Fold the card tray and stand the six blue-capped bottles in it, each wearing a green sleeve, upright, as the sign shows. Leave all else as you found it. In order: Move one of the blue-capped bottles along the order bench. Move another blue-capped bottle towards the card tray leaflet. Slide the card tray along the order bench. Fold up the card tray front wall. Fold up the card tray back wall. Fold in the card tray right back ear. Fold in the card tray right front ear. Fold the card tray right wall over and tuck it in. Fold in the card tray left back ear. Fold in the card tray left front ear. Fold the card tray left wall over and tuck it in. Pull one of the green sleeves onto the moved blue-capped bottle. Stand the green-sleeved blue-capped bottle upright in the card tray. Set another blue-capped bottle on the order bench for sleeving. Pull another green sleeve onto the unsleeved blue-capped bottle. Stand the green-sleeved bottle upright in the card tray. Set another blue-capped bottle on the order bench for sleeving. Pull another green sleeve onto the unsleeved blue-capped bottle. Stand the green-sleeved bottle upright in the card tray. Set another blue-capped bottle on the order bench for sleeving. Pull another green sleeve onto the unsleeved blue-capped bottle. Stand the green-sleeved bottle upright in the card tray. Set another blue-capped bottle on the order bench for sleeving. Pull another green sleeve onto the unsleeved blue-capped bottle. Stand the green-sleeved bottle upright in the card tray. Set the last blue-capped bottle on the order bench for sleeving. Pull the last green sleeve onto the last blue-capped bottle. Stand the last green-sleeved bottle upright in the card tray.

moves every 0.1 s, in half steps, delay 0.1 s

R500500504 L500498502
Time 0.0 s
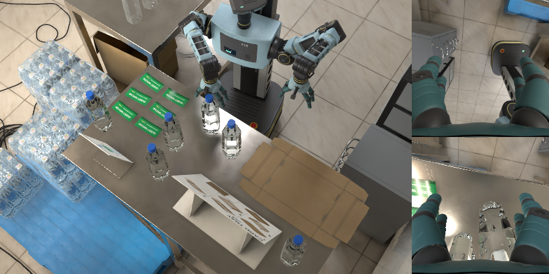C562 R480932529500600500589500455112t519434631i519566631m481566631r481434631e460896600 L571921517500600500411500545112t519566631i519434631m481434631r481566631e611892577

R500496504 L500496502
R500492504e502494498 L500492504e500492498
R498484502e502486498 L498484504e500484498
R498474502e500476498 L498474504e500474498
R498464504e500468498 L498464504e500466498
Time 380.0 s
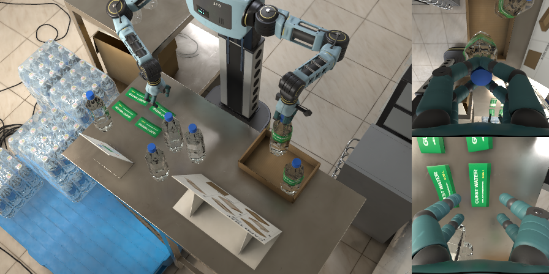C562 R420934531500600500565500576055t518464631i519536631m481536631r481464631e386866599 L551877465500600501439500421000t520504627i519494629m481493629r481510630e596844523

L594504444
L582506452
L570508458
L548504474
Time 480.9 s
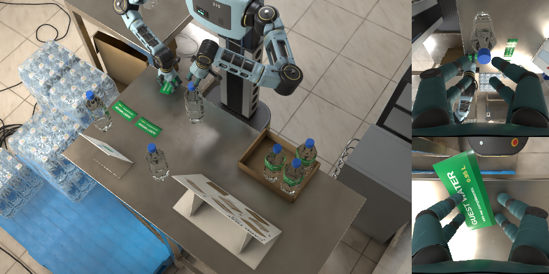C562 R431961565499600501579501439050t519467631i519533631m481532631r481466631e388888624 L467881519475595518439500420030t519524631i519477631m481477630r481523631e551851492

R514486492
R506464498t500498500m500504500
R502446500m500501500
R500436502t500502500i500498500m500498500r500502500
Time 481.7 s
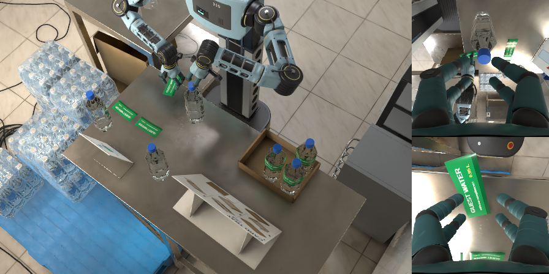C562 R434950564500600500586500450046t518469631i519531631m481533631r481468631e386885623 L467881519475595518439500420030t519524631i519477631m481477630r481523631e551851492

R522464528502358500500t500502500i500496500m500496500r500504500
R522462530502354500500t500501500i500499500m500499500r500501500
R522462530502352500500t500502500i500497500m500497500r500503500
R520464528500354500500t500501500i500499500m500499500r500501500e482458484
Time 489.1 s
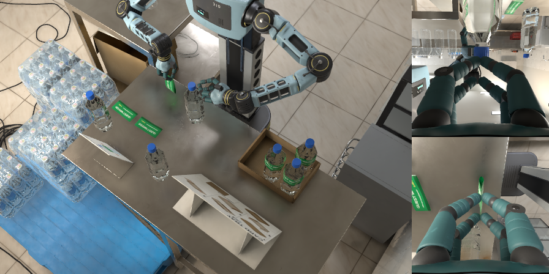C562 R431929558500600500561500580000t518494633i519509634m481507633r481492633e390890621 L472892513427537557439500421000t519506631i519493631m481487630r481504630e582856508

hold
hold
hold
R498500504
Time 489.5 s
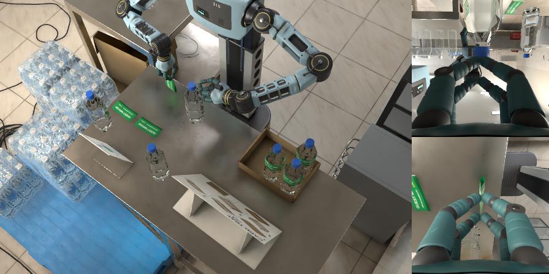C562 R431929558500600500561500579000t518494633i519509634m481507633r481492633e390890620 L472891513427538557439500421000t519506631i519493631m481487630r481503630e582856508

L498498502
hold
R498500504
L498500504
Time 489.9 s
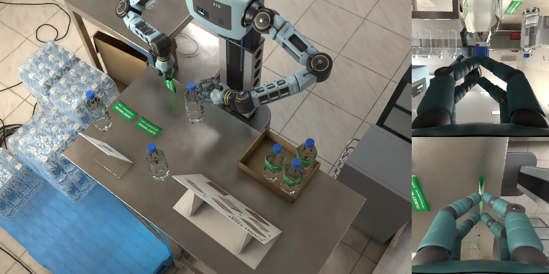C562 R431929558500600500561500579000t518494633i519509634m481507633r481492633e390890621 L472891513427537557439500421000t519506631i519493631m481487630r481503630e582856508

hold
hold
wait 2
R500468502500536500500e484476486
R500436502500574500500e470448474
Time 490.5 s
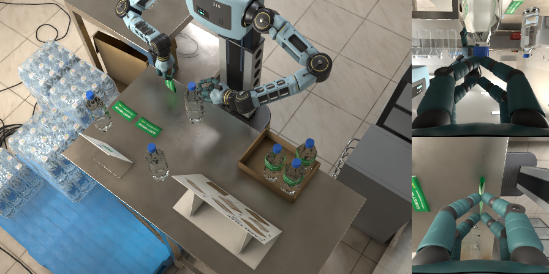C562 R431929558500600500561500579000t518494633i519509634m481507633r481492633e390890621 L471891513427537557439500421000t519506631i519493631m481487630r481503630e582856508

R500410502500604500500e458422464
R500400502500616500500e454406462
R500396504500620500500e456394464
R500394504502622500500e460384466
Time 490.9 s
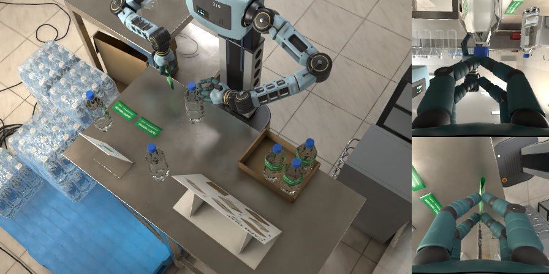C562 R431918558500600499589501546000t518494633i519509634m481507633r481492633e385881617 L471892513427537557439500421000t519506631i519493631m481487630r481503630e582856508

R500392504502624498500e466376474
R500394502502624498500e474376478
R500396496500622498500e486390478
R502398490500620498500e494398478
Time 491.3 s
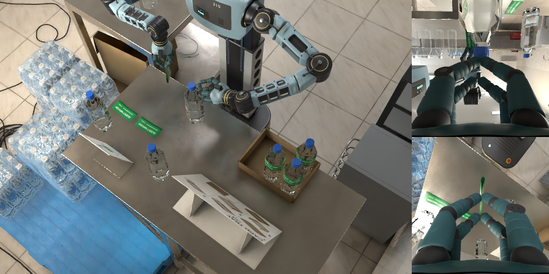C562 R430900558499600500597501475000t518494633i519509634m481507633r481492633e378858611 L471892513427537557439500421000t519506631i519493631m481487630r481503630e582856508

R502398484500618498500e500408476 Le498502498
R502400480500616498500e506412478
R502402480500614498500e512410480 Li500503499
R502402480500614500500e514416482
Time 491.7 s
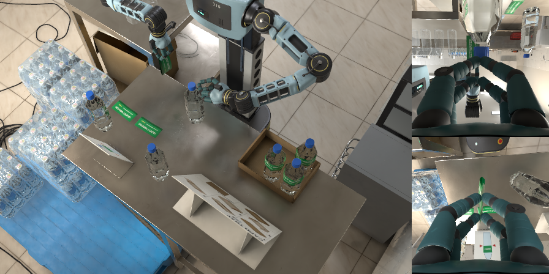C562 R431886555500600500569500428000t518494633i519509634m481507633r481492633e378848609 L471892513427537557439500421000t519506631i519493631m481487630r481503630e582857508

R502402480500614500500e518420482
R506402476500614498500e522416486 Lm500501500
R518406460498614496500e530416476
R534412442498614492500e540422462
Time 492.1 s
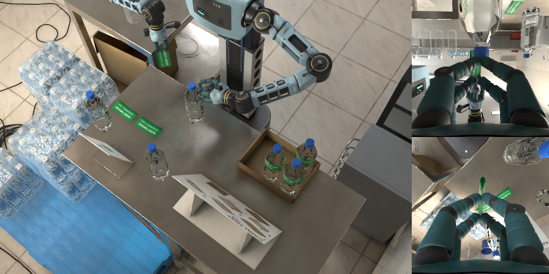C562 R431871552500600500516500401000t518494633i519509634m481507633r481492633e381835606 L471891513427537557439500421000t519506631i519493631m481487630r481503630e582856508

R546416426496614490500e550432448
R552422420494608488500e554440444
R560440424494580488500
R568462432492548488500
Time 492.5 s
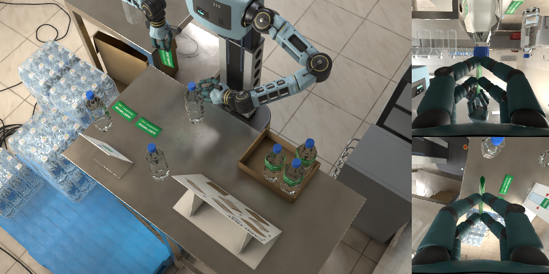C562 R437858541504600499457500410000t518494633i519509634m481507633r481492633e388823599 L471892513427537557439500421000t519506631i519493631m481487630r481503630e582856508

R574480438490520488500
R578488442490506488500
R580490442490502490500
R580492442490500490500 L500498502
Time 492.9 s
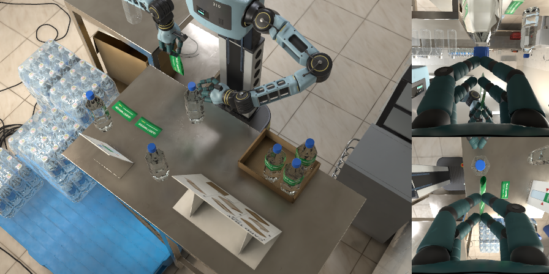C562 R448853531509599494439501421000t518494633i519509634m481507633r481492633e396819590 L471892513427537557439500421000t519506631i519493631m481488630r481503630e582856508

R580492442490500490500e556494452
R574492444490498490500
R554494460492498492500
hold
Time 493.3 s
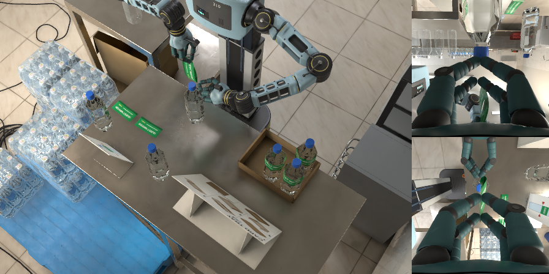C562 R460851521514599490438501421000t518494633i519509634m481507633r481492633e404818583 L471891513427537557439500421000t519506631i519493631m481488630r481503630e582856508

R512500494
hold
hold
hold
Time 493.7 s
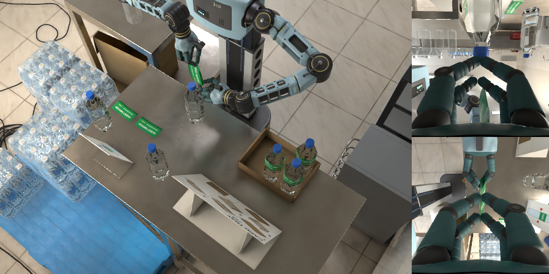C562 R464851518516598488439501421000t518494633i519509634m481507633r481492633e407818581 L471891513427537557439500421000t519506631i519493631m481488630r481503630e582856508

R502498504498500500500
hold
R500498504
hold
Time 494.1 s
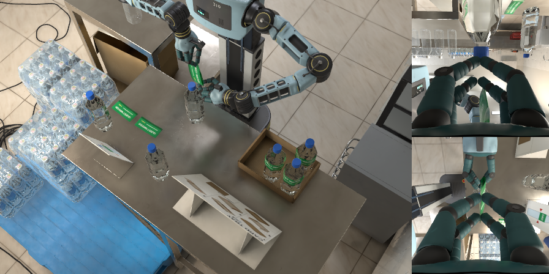C562 R465851518516598488439500421000t518494633i519509634m481507633r481492633e407818581 L471891513427537557439500421000t519506631i519493631m481488630r481503630e582856508

hold
hold
hold
hold
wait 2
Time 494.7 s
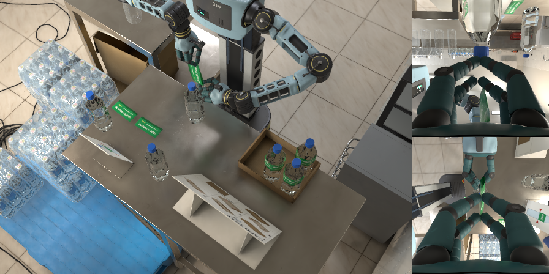C562 R464851518516598487439500421000t518494633i519509634m481507633r481492633e407818581 L471891513427537557439500421000t519506631i519493631m481488630r481503630e582856508

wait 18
R504508506 L498498500
R508516508 L494498498
R508524506 L492500494
R506526504 L492500494
R504526502 L494500496
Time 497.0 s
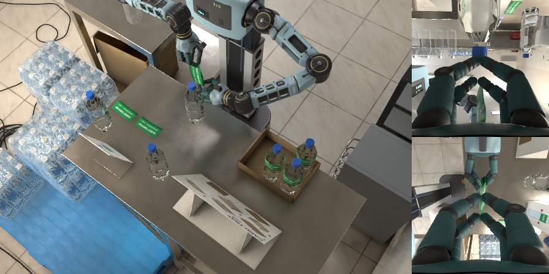C562 R465854518516598487439500421000t518494633i519509634m481507633r481492633e407819580 L471891512427537557439500421000t519506631i519493631m481488630r481503630e582857507

R504524502 L496498498
R504522502
R504522502
R504526500 L500498506
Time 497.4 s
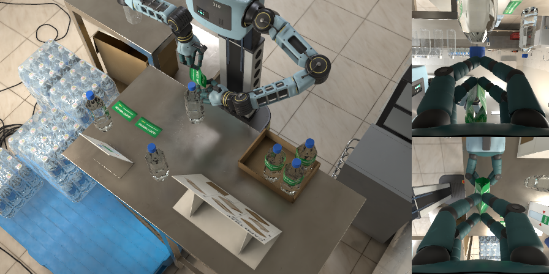C562 R466857518516598487439500421000t518494633i519509634m481507633r481492633e406821580 L470891511427537557439500421000t519506631i519493631m481487630r481503630e581857507

R502534496 L502500506
R502538494 L504500508
R502538492 L504500508
R502528496
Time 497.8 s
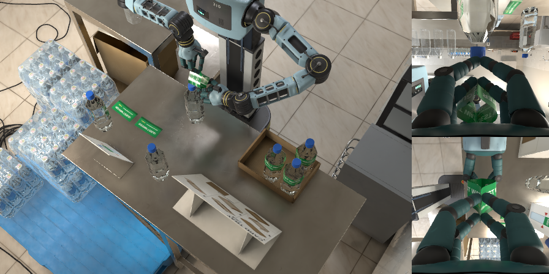C562 R467863517516598488439500421000t518494633i519509634m481507633r481492633e406824579 L471892511427537557439500421000t519506631i519493631m481487630r481503630e581857507

hold
hold
hold
L500498504
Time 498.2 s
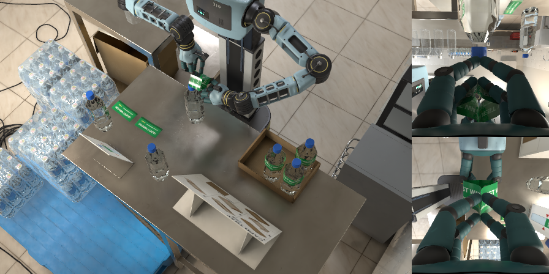C562 R467866516516598487439500421000t518494633i519509634m481507633r481492633e406825578 L471891512427537557439500421000t519506631i519493631m481487630r481503630e581857507

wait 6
R484502516486500482500e452512534
R468506528472500464500e406540568
R454510540462500448500e374564604
R448514546456500442500e374588622
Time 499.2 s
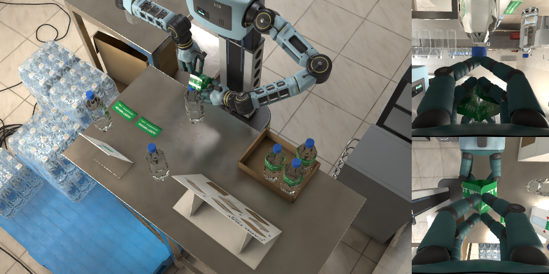C562 R466866517522596482439500421000t518494633i519509634m481507633r481492633e401826582 L471892511427537557439500421000t519506631i519493631m481487630r481503630e582857507

R450528544452500438500
R458542540448500434500 L500498504502500502500
R464556536446500430500 L502492504508500512500
R466562534446498428500 L500484506518500522500
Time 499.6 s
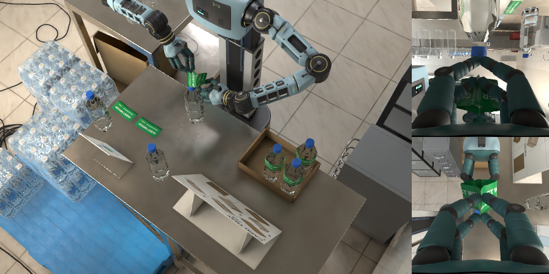C562 R459869522551577461439500421000t518494633i519509634m481507633r481492633e382841601 L470891512427537557439500421000t519506631i519493631m481487630r481503630e582857507

R466564532446498428500 L496478508524500532500
R464566532444500430500 L494476508528498536500
R462568528444502430500 L494476506530498538500
R462568526448506434500 L496478506528498536500
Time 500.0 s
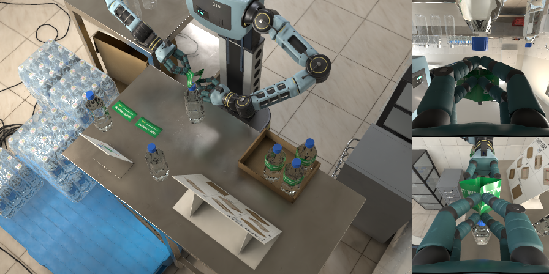C562 R455877527575539446441501419000t518494633i519509634m481507633r481492633e377864623 L470888513423521560439500421000t519506631i519493631m481487630r481503630e582858508

R470552518460506450500 L498484504520500526500
L498490504512500516500
hold
R498504502496502494500
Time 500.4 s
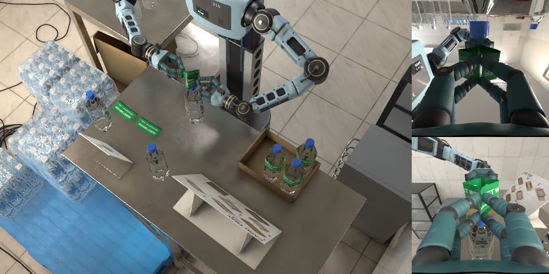C562 R450885530580503440440500420000t518494633i519509634m481508633r481492633e386885637 L469885513421502561439500421000t519506631i519493631m481487630r481503630e581862508

hold
hold
hold
hold
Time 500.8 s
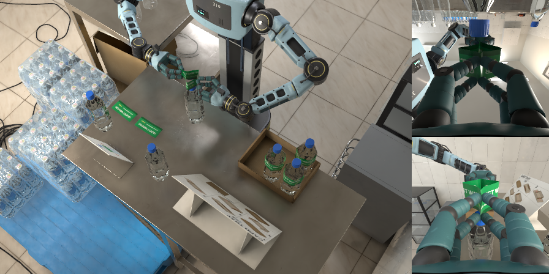C562 R450886530579500439439500421000t518494633i519509634m481508633r481492633e387886638 L469885513421500561439500421000t519506631i519493631m481487630r481503630e580862507

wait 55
R500500502
R498504504 L502500504
R496510506 L502504504
R496522506 L500516504
R498532504 L500528504
R500540504 L500538504
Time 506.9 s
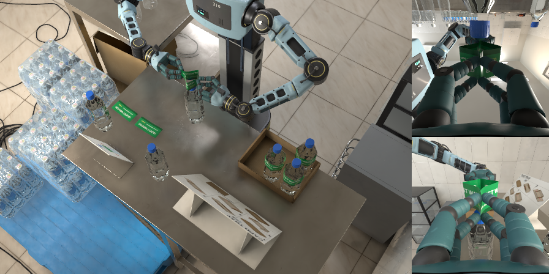C562 R449888530579500439439500421000t518494633i519509634m481508633r481492633e388888638 L469886513421500561439500421000t519506631i519493631m481487630r481503630e580863507

R500544502 L500544504
R498552504 L498552504
R498556506e514518502 L500556504
R498544506 L510548496
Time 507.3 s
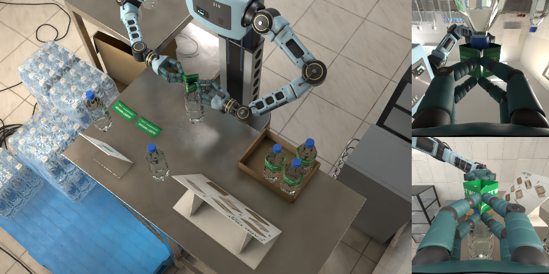C562 R449895530579500439439500421000t518494633i519509634m481508633r481492633e390891639 L469893514421500561439500421000t519506631i519493631m481487630r481503630e578866507

R498528504500500502500 L522536486
R500516504504500506500 L524528486492498490500t500501500i500500499m500499500r500503500
R500514504510500512500 L518524490484500478500t500506500i500495500m500498500r500508501
R500518504512500514500 L512524498476500470500t500509500i500491500m500497501r500512501
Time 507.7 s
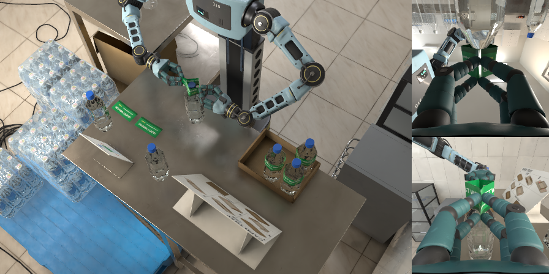C562 R448899531579501439439500421000t518494633i519509634m481508633r481492633e391891639 L471899512421501561439500421000t519507631i519493631m481487630r481504630e579867508

R498522504510500514500 L508522500472500466500m500497501
R500528502 L506522502472500464500
R502528500 L506522500470500464500
R504528500 L506524500470500464500
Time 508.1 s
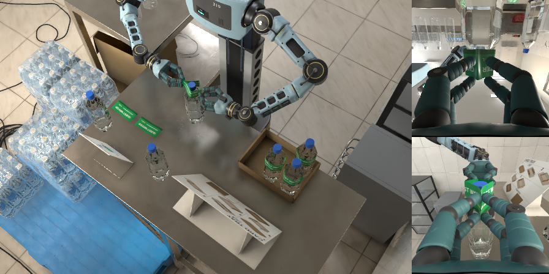C562 R448903531579509439439500421000t518494633i519509634m481508633r481492633e388889638 L473903511423522560439500421014t519515631i519485631m481485631r481515631e580863508

R504526500500500498500 L506524500470500464500
R504520500 L504524502472500464500
R502510502498500498500 L504522500472500466500
L502516500480500474500
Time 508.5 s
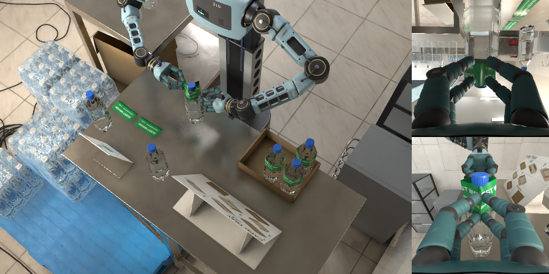C562 R449907530579509440439500421000t518494633i519509634m481508633r481492633e390891638 L474908511429545555439500421015t519516631i519484631m481484631r481516631e581860507

hold
hold
hold
hold
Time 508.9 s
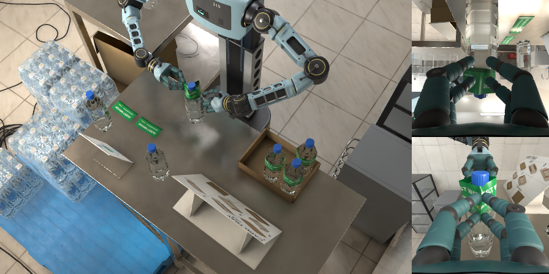C562 R449908530579509439439500421000t518494633i519509634m481508633r481492633e391891638 L474910511435557550439500421015t519516631i519484631m481484631r481516631e580859507

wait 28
Rt500503498i500493496m500494497r500505497
Rt500496498i500500497m500502498r500498498
Rt500490498i500507497m500508498r500492498
Rt500489499i500508498m500510498r500491499
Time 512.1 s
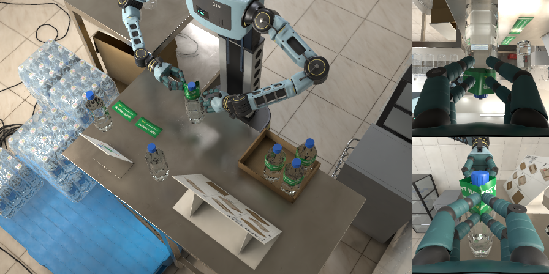C562 R449908530579509439439500421000t518492631i519509632m481508632r481491631e390891638 L474910511435557550439500421015t519516631i519484631m481484631r481516631e580859507

Ri500507500
Rm500504500
hold
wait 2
R494500506 L492500510
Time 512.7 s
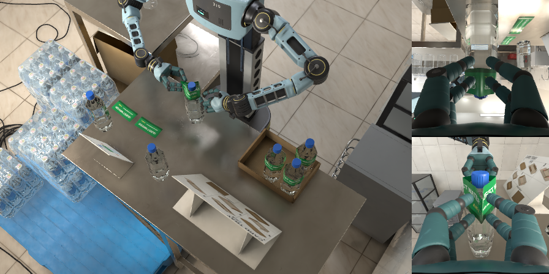C562 R449908530579509439439500421018t518483631i519517631m481517631r481483631e390891638 L474910511435557550439500421015t519516631i519484631m481484631r481516631e580859507

R488500512 L484502518
R482500516 L476504524
R480498518500500502500i500499500m500499500r500501500 L472504526
R484500514506500508500t500502500i500496499m500497499r500503499 L474502524
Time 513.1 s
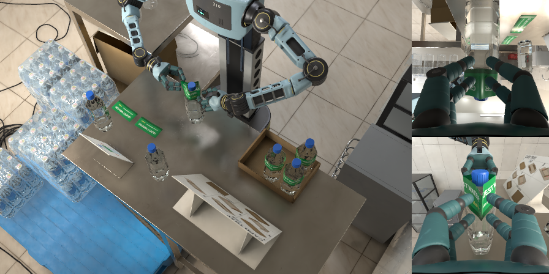C562 R447908532579509439439500421018t518483631i519517631m481517631r481483631e390891640 L471911513435557550439500421015t519516631i519484631m481484631r481516631e579861506

R490502510514500518500t500499500i500499500m500499500r500501500 L478502520
R496504506520500526500t500502500i500497499m500497499r500503499 L486500514
R498504504522500530500t500501500i500501500m500501500r500499500 L492500508
R498504504524500530500e462440478 L498502504
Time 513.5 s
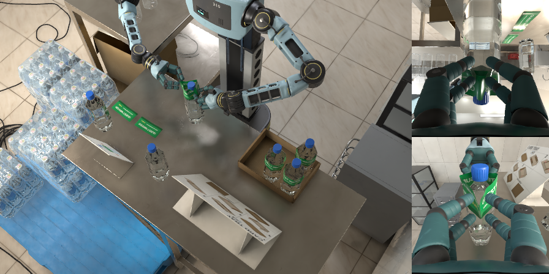C562 R446909533578520440439500421015t518484631i519514631m481515630r481485630e387887640 L468911515435557550439500421015t519516631i519484631m481484631r481516631e577862505

R496504504524500530500 L502506502
R496504504524500530500 L504510500
R496504504524500532500 L506512500
R498504504524500532500 L506512500
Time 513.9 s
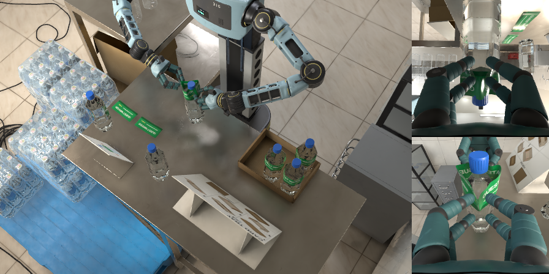C562 R445910533573540444439500421015t518484631i519515631m481516631r481484631e382878637 L469912515435557550439500421015t519516631i519484631m481484631r481516631e577862505

R498504504524500530500 L506512500
R498502504518500522500 L504512500
L504510500
R498500504504500506500
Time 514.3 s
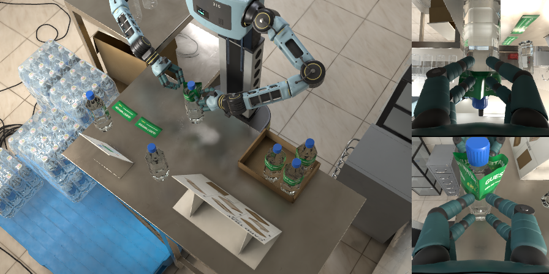C562 R445911533566556450439500421015t518484631i519515631m481516631r481484631e379872632 L470914514435557550439500421015t519516631i519484631m481484631r481517631e577863505

L502504502
R500498502
Lm500500499
hold
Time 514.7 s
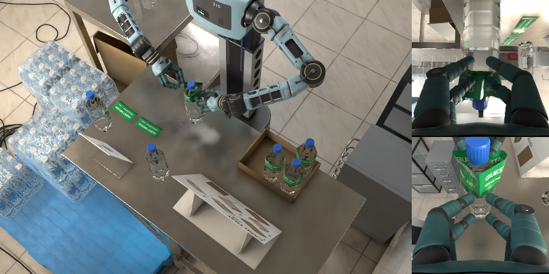C562 R445911533565557450439500421015t518484631i519515631m481516631r481484631e379871631 L470914514435557550439500421015t519516631i519484631m481484631r481517631e577863505

Lr500499501
hold
R502500502 Lm500500501r500498501
R510504496 L498500504498500498500r500498500
R520510488
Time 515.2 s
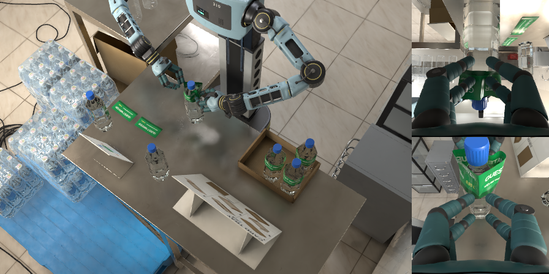C562 R445911533565557450439500421015t518484631i519515631m481516631r481484631e379872631 L470915514435557550439500421015t519516631i519484631m481484631r481516632e577863505

R528512482 L496502506
R532514478 Lr500499499
R528510480
R522506486e502502472
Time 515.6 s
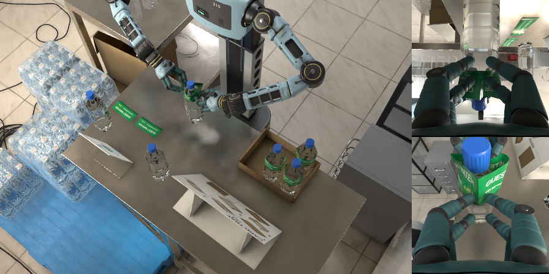C562 R449913530565557450439500421015t518484631i519515631m481516631r481484631e380873627 L470915514435557550439500421015t519516631i519484631m481484631r481516631e577863505

R514502492 Lm500500499
Rt500499501
R502508502i500499500 L498504506
R498514504t500501500i500497500m500498500r500502500 L500510506r500496500
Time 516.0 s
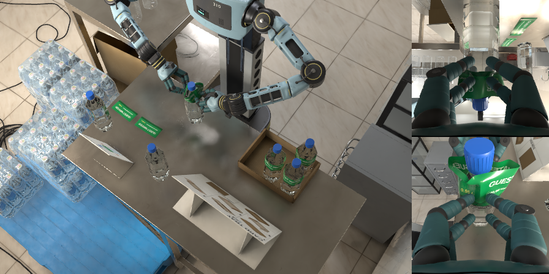C562 R451913529565557450439500420015t518484631i519515631m481516631r481484631e380874624 L470915514435557549440500420015t519516631i519484631m481484631r481518631e577863505

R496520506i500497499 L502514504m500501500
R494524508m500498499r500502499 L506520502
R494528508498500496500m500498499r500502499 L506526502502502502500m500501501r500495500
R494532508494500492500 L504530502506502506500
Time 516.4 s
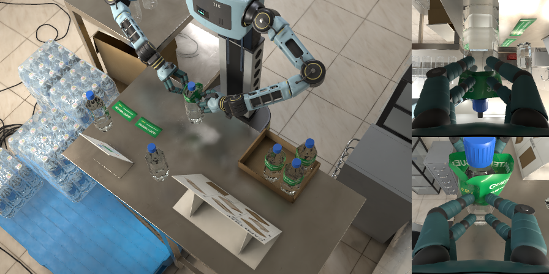C562 R450915530565557450439500421015t519484631i519515630m481514630r481486630e380874625 L471916513434557549440499420015t519516631i519484631m481484630r481518631e578863505

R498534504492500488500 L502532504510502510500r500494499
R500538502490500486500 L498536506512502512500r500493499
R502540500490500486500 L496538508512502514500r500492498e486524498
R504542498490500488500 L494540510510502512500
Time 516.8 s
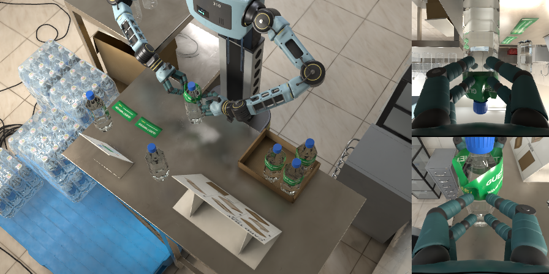C562 R449919531569550447439500421016t519483631i519515630m481514630r481486630e381877628 L472920513431550552440500420015t519516631i519484631m481483631r481519632e578865506

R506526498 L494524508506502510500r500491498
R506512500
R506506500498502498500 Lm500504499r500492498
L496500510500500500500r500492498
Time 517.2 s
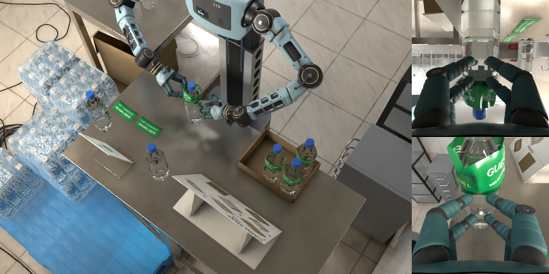C562 R449924530571544446439500420017t518482631i519516630m481514630r481486630e384882631 L471924512429544554439500421015t519516631i519484631m481482632r481517631e576868506

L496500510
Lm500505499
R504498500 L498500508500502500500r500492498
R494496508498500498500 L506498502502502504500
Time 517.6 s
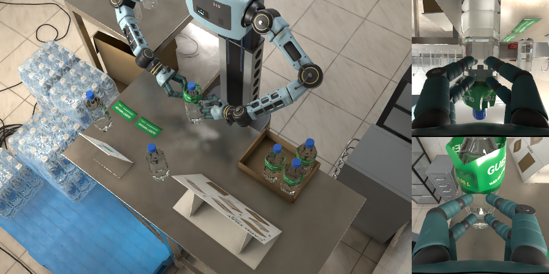C562 R449924530571544445439500421018t518482631i519516630m481514630r481486630e384883631 L471924512428544554440500420015t519516631i519484631m481483632r481517631e576867506

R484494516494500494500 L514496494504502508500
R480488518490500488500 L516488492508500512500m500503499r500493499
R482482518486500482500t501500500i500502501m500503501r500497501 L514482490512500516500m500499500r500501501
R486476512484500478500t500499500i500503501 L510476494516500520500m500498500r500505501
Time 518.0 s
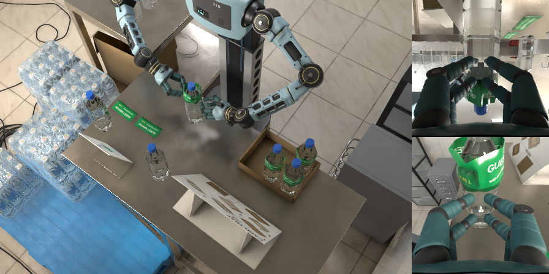C562 R447923532573540444439500421012t518485631i519513630m481514630r481486630e384883633 L473923512427540556439500421015t519516631i519484631m481487631r481509630e577868507

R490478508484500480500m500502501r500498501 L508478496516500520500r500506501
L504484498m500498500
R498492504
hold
